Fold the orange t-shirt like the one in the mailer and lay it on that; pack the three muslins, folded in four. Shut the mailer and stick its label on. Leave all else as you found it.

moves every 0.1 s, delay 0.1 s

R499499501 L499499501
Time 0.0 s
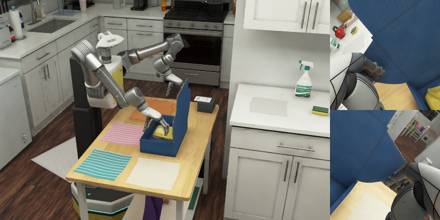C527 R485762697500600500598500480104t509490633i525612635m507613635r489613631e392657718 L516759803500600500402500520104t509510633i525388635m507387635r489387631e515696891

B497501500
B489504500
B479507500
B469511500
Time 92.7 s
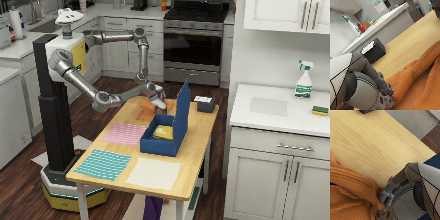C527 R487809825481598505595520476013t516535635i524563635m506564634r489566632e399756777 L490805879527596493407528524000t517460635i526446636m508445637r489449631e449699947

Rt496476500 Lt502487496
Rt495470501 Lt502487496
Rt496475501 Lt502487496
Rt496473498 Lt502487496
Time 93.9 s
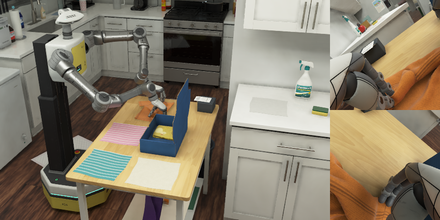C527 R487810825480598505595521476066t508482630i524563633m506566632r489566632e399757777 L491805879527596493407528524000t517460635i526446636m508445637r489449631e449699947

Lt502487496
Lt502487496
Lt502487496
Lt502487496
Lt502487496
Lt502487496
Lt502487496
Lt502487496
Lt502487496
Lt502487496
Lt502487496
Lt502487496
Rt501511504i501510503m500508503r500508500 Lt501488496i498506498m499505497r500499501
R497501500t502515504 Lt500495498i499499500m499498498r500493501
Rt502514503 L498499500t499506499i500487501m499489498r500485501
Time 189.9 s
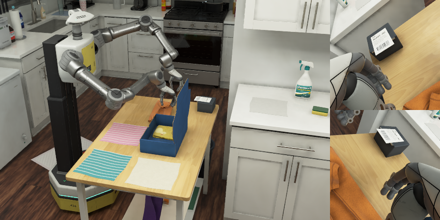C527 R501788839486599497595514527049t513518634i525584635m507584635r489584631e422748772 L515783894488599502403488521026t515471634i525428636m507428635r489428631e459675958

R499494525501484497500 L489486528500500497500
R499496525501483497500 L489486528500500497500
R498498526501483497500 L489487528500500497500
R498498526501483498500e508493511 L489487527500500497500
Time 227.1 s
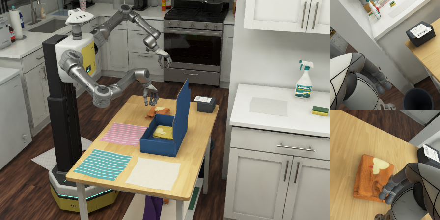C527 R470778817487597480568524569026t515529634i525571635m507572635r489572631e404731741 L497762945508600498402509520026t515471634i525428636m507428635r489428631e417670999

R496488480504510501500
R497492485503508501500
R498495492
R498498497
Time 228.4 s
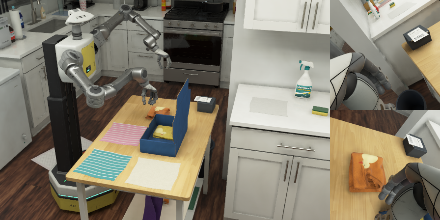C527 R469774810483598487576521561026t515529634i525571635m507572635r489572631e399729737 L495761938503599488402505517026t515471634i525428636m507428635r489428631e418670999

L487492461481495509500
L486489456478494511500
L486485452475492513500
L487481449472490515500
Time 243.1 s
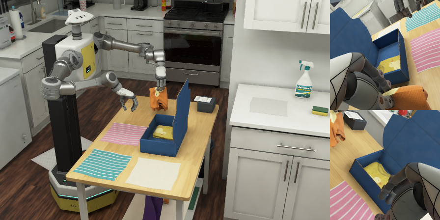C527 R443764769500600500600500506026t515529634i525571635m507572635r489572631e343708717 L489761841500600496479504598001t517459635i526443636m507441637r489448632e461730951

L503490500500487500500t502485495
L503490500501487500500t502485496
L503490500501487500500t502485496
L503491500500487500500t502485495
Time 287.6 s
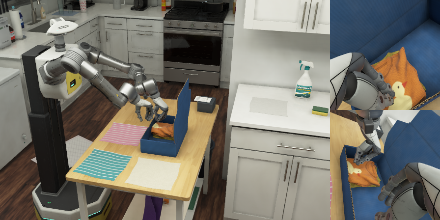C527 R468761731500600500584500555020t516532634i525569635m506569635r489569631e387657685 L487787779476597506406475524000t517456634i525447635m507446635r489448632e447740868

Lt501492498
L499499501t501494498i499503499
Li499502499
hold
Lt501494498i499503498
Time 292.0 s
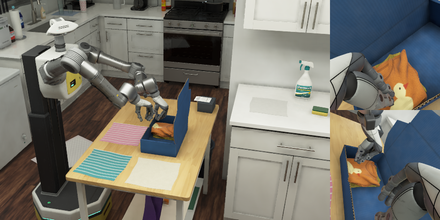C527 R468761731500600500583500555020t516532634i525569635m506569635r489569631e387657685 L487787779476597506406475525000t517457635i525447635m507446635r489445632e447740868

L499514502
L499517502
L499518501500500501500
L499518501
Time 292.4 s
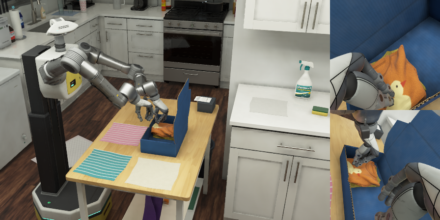C527 R468761731500600500584500555020t516532634i525569635m506569635r489569631e387657685 L487794779475597506406475524000t517457635i525447635m507446635r489445632e446744867

L499516501
L499514501500500500500
L499511501500500501500t501488496i499507498m500502499r500504500
L499508502t501488496
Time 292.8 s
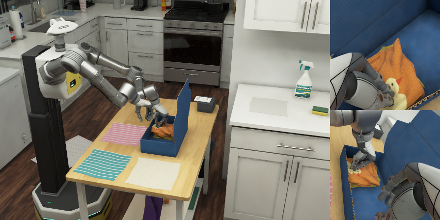C527 R468761731500600500583500555020t516532634i525569635m506569635r489569631e387657685 L487801779474596507407473524000t517456635i525447635m507446635r489446632e444747867

L500504501t501489496
L501502501500500500500t501490497
L505501499t501490497
L510500498t501490497
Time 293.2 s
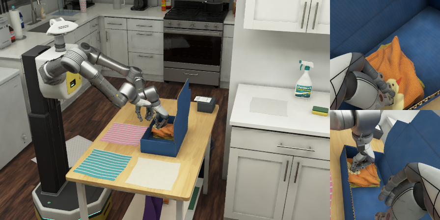C527 R468761731500600500584500555020t516532634i525569635m506569635r489569631e387657685 L488802779474596507407473524000t518455635i526447635m507446634r489449631e444747866

L511499498t501490497
L509499499500500500500t501490497
L505499500t501490497
hold
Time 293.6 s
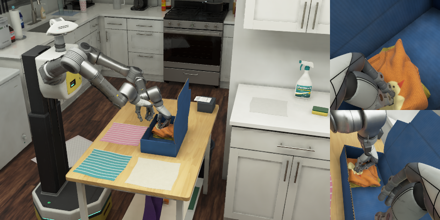C527 R468761731500600500584500555020t516532634i525569635m506569635r489569631e387657685 L492802778473596507407472524000t517455635i526447635m507446634r489449631e445746863

hold
hold
hold
L499494501
L499487501500500499500
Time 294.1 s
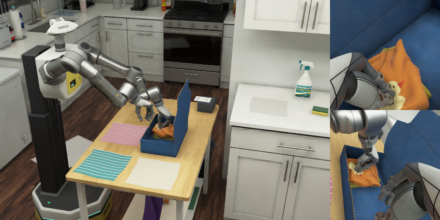C527 R468761731500600500583500555020t516532634i525569635m506569635r489569631e387657685 L492802778473596507407472524000t518455635i526447635m507446634r489449631e445746863

L498480501499500497500e505490503
L498476501499500497500t501490497
L498473501499500497500t501490496
L498473501499500497500t501490496
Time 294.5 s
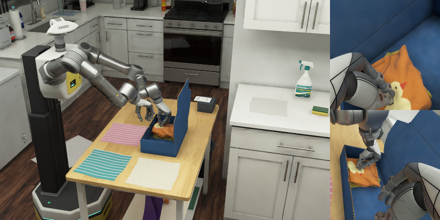C527 R468761731500600500583500555020t516532634i525569635m506569635r489569631e387656685 L492793778477597506406476525000t518455635i526446636m507446635r489449631e447741866

L498478502t501491497
L498484501500500499500t500495499i498501499m499500500r500496500
L499491501
L499496501t500496498i499502499
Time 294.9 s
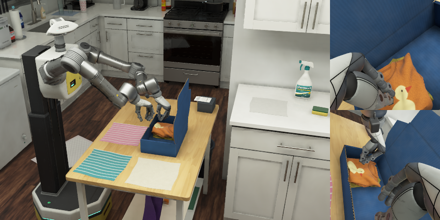C527 R468761731500600500584500555020t516532634i525569635m506569635r489569631e387657685 L492786778480598505405479525000t518455635i525445636m506446635r489447631e448739866

Lt500495498m500501500
Lt501494498i499504498
Lt501492498i499505498m500502500
Lt501493498m500502499
Lt500494498m500501499
Lt500496499i499504499
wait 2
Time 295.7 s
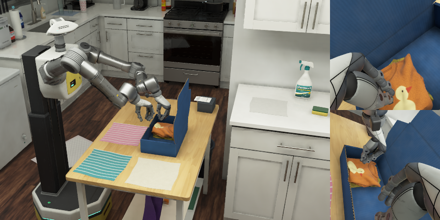C527 R468761731500600500584500555020t516532634i525569635m506569635r489569631e387657685 L492785778480598506405479525000t518454635i526444636m506446635r489445631e448739866

hold
Lt500496499
Li499503499
Lt500497499
hold
hold
hold
Lt500496499
hold
hold
hold
Lt500497499
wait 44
R496501504500503500500t500498500i500502500m500502500r500502500 L497494504499500499500m501500500
R492504508500506500500t499495500i500505500m500506500r500505500 L495490506499500498500t499503500i500497500m501494501r500494500
R487506512500509500500t499492500i500508500m500509500r500509500 L493486510499500497500t498514500i501487501m500488501r500488500
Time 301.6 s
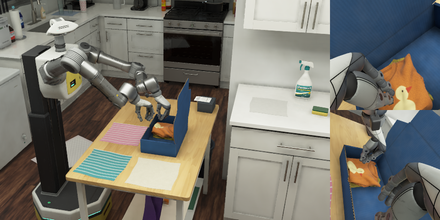C527 R467762732500600500585500553023t515531634i525570635m506570635r489571631e387656686 L491784779481598505405480525000t518454635i526444636m507445635r489445631e448739868

R484508514500512500500t499493500i500507500m500508500 L490483512499500496500t497517499i500480500m501475502r500478500
R482510516500514500500t499495500m500504500 L487482514499499496500t497519499i499482499m500483500r500483500
R481511517500515500500i500502500e507505502 L485484515499499496500m500490499r500489500
R481511518500515500500e508510500 L484487516499499496500t499506500
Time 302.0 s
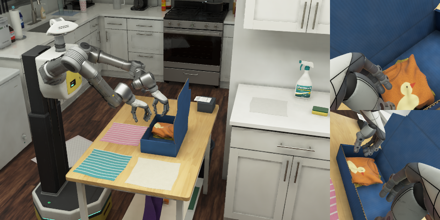C527 R461766738500600500593500536039t514523634i525578635m506578635r489579631e388656686 L487777783487599503404486524034t515474634i525424636m507423636r489423631e447738875

R481512518499515500500e509514498 L483490516499500496500
R481512517499514500500e511518498 L482494517499500496500
R481512518500513500500e512521498 L480498517500500497500
R481512518500511500500e513523498 L479500518500500498500e495503518
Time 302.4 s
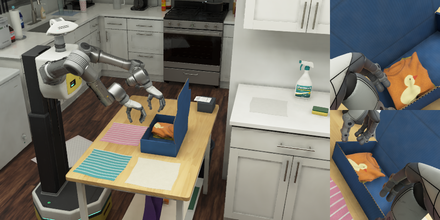C527 R453771744500600500599500515040t514523634i525579636m506578635r489579631e391663685 L480774790493600501403493524039t514477634i525422635m507422635r489421632e446740884

R481513518500509500500e514526499 L477502519500500499500e494504519
R482513518500508500500e515527500 L475504519500500499500e492507519
R482513518499509500500 L473507520500500499500e491509519
R481513518499509500500 L471509520500500499500
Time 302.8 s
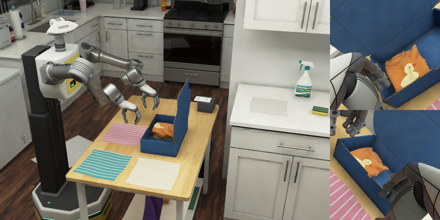C527 R446777752500600500600500501040t514523634i525579636m506578635r489579631e397673686 L471775798496600501403496524039t514477634i525422635m507422635r489421632e442743892

R481514518500509500500 L469511522500500499500
R482514518500509500500 L467514522500500499500
R483514517500508500500 L466516522500500499500
R483514517500508500500 L466518521500500499500e484514519
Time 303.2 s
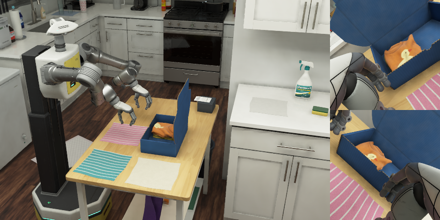C527 R438783759500600500599500487040t514523634i525579636m506578635r489579631e406682692 L458780807499600500403499524039t514477634i525422635m507422635r489421632e436749901

R485513516500507500500 L468518519e484513518
R487510513500506500500 L473516516e486511514
R491507509499505500500e510518509 L480512512500500500500
R495504504e505511503 L489507506
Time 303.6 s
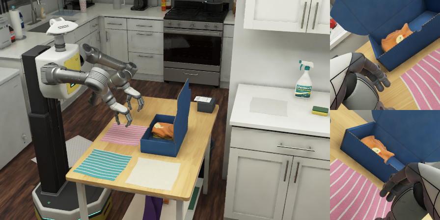C527 R432788765500600500597500478040t514523634i525579636m506578635r489579631e412689698 L446788814500600500403500524039t514477634i525422635m507422635r489421632e429754908

hold
L499500500501500500500
R499499500 L499499500
hold
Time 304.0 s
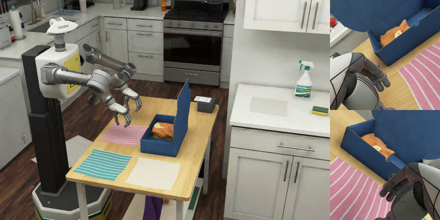C527 R432789766500600499597500476040t514523634i525579636m506578635r489579631e413690698 L444789815500600500403500524039t514477634i525422635m507422635r489421632e429755908

hold
hold
R499500499 L499499499
L499499498
hold
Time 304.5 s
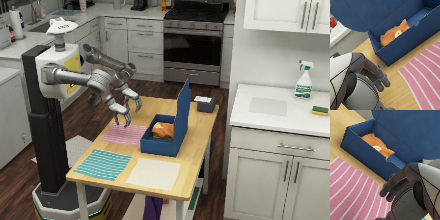C527 R432789766500600499597500476040t514523634i525579636m506578635r489579631e413690698 L444789815500600500403500524039t514477634i525422635m507422635r489421632e429755908

hold
hold
B496498500
B485494500
B471488500
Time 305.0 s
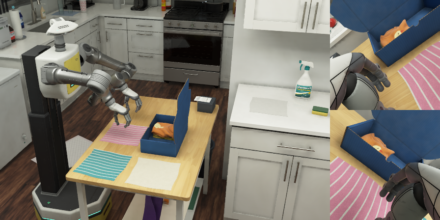C527 R431789765499600499597500476040t514523634i525579636m506578635r489579631e410690698 L443789815500600500403500524039t514477634i525422635m507422635r489421632e426755907

B459483500
B453480500
B453480500
B461483501
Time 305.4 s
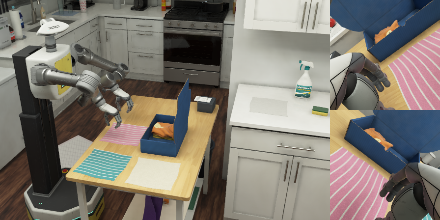C527 R411788762500600499597500476040t514523634i525579636m506578635r489579631e391690694 L423788811500600500403500524039t514477634i525422635m507422635r489421632e407755903

B474489501
hold
hold
hold
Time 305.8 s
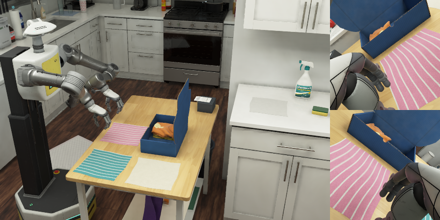C527 R402789760500600500597500476040t514523634i525579636m506578635r489579631e384690693 L414789809500600501403500524039t514477634i525422635m507422635r489421632e400755902

R499499501
hold
hold
hold
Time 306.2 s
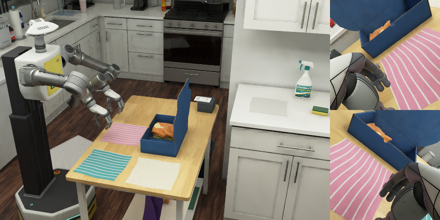C527 R403789760500600499597500476040t514523634i525579636m506578635r489579631e384690693 L414789809500600500403500524039t514477634i525422635m507422635r489421632e400755902

hold
R500505500 L500505500
R499510501 L499510500
R499517501e501522497 L500517500
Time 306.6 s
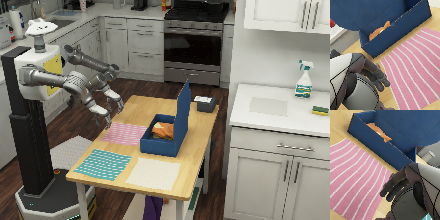C527 R403790760500600499597500476040t514523634i525579636m506578635r489579631e384693693 L415790809500600500403500524039t514477634i525422635m507422635r489421632e399756902

R499522500e498532492 L500521500
R499526500 L500525500
R499527500 L500527499
R499526500 L500526500e491507503
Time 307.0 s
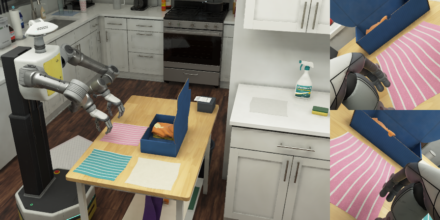C527 R403802760500600499597500477040t514523634i525579636m506578635r489579631e384705692 L415801809500600501403500524039t514477634i525422635m507422635r489421632e395760903

R499523500e496526498 L500524501e492506503
R499518501e494526495 L499519501e494505502
R499514500e494522496 L498514500
R499507500 L499507499
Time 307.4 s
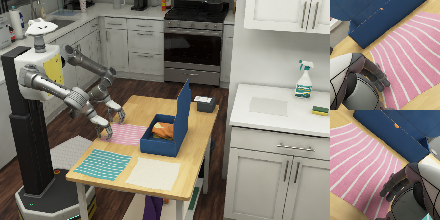C527 R403809760500600499597500476040t514523634i525579636m506578635r489579631e383715691 L415810809500600500403500524039t514477634i525422635m507422635r489421632e393763904

R499502500
Li500499500
hold
Rt500502500i500498500m500499500r500498500 Lt500497500i500501500m499501500r500502500
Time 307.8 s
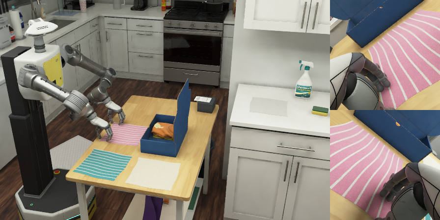C527 R403810760500600499597500476039t514523634i525578635m506578635r489578631e382716691 L415810809500600500403500524039t514477634i525422635m507422635r489421632e392763904

R500501500t501506500i500495500m500495500r500495500 L501501500t501495500i500504500m500505500r500505500
R502501499r500495500 L502501500r500505500
R503501499t501505500i500495500m500495500r500495500 L503501499t501495500i500504500m500505500r500506500
R503501499t501505500i500495500m500495500r500495500 L503501499t501495500i500504500m500505500r500506500
R503501499i500495500m500495500r500495500 L503501499t501494500i500504500m500505500r500506500
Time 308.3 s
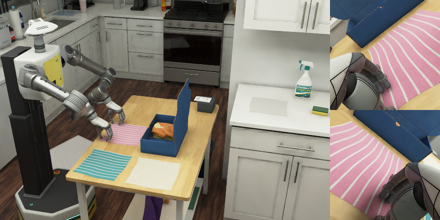C527 R404810760500600499597500477030t515527634i525573635m506572635r489572631e382716690 L416810809500600500403500524031t514475635i525427635m507428635r489428632e393762904

R503501499t501505500i500495500m500495500r500495500 L503501499i500504500m500505500r500506500
R503502498t501506500i500495500m500495500r500495500 L503502499t501493499i500504500m500505500r500506500
R503502498i500495500m500495500r500495500 L504502499t501492499i500504500m500505500r500506500
R503502498t501508499i500495500m500495500r500495500 L504502499i500504500m500505500r500506500
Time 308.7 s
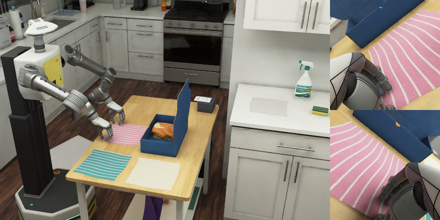C527 R406810760500600500597500477020t515529635i525566636m506565635r489565632e382715690 L418810809500600500403500524021t515471635i525433635m507435635r489437632e393762904

R504502498t502509499i500495500m500495500r500495500 L504502499t501494500i500504500m500505500r500506500
R504502498i500494500m500495500r500494500 L504502500t501494500i500504500m500505500r500506500
R503502498t501507500i500495500m500495500r500494500 L503502500t501493499i500504500m500505500r500506500
Rt501506500i500495500m500495500r500494500 Lt502490499i500504500m500505500r500506500
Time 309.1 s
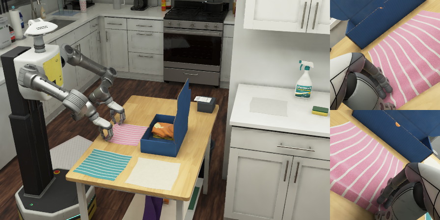C527 R407810760500600500597500477008t516535635i525559636m506560635r489559632e382715690 L419810808499600500403499524014t515469635i525437635m507440635r489443632e394762903

Rt501507500i500494500m500495500r500494500 L501502500i500504500m500505500
Rt502509499i500494499m500495500 Lt501492500i500504500m500505500
Rt502510499i500495499m500495500 Lt501492499i500504500m500506499
Rt502510498 Lt501496499i500505500m500505499
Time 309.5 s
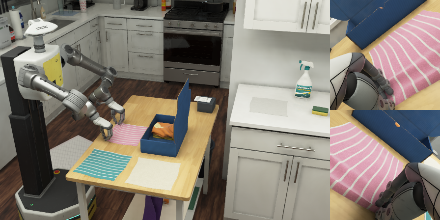C527 R407810759500600500597500477000t516539636i525553635m506554636r489552632e382715690 L420810808500600500403500524004t516464636i525442635m507445636r489448632e394762903

Rt501508499i499499500m500499500 Li500505500m499502499
Rt502511497i498496499m500497499 Li500505499
Rt502516495i498494498m500496498 Lt501490498i500501499m499503499
Rt502517494i498492497m500495497 Lt502486496i499502498m500505498
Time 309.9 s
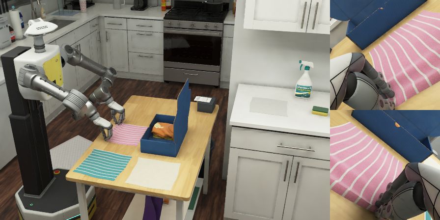C527 R407810759500600500597500477000t517540636i525554636m507553636r489552632e382715690 L420810808500600500403500524002t516464635i525447635m506446636r489448632e394762903

Rt502517495 Lt502484496i499503498
Rt502516495m499495498 Lt501488497
Rt502516495 Lt501490497
R500502499t502516495 L499502501t501490497
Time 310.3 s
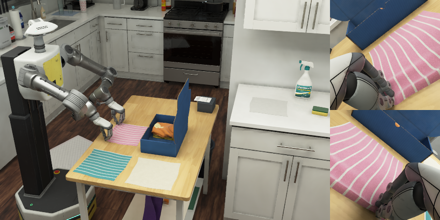C527 R407810759500600500597500477000t517540636i525553635m506552636r489552632e382715690 L420810808500600500403500524000t517458634i525446635m507447636r489448632e394762903

R501498499t502517495 L500498501t501490497
R502493499t502517495 L502492501t501490497
R503488499t502516495e500488497 L503488500t501490497
R502485499t502515495e500487498 L502486500t501490497
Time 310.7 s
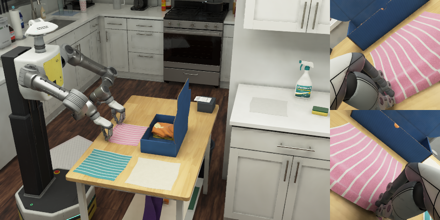C527 R409808759500600500597500477000t517542636i525554636m506549635r489552632e382712689 L421808808500600500403500524000t517458634i525446635m507447636r489448632e395761903

R501486499t502515495e500487498 L501486500t501490497
R501487499t502515495e500489499 L501487499t501490497
R501492499t502515495e500492499 L501492500t501490497
R500497500t502515495 L500497500t501490497m499505498
